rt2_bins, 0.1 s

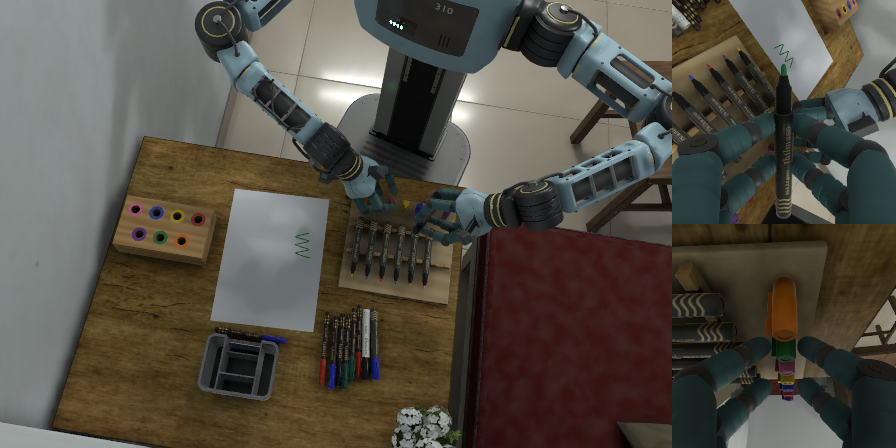R 405 74 55, -15 57 -81, -97 -26 0, 19, tips 18 -17 131, 19 18 131, -19 18 131, -19 -18 131. L 458 172 167, 17 -72 -67, -37 -68 64, 6, tips 19 11 130, 19 -12 130, -19 -11 130, -19 11 130. Base. Camera 957 171 1235, -36 -13 -93, -44 90 4

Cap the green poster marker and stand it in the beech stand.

0 128 128 128 128 128 128 254 128 131 128 128 126 128 128 128 128 128 130 128 128 128 128 128 128 128 255 128 128 128 128 128 128 128 128 128 128 128 128 128 128 128
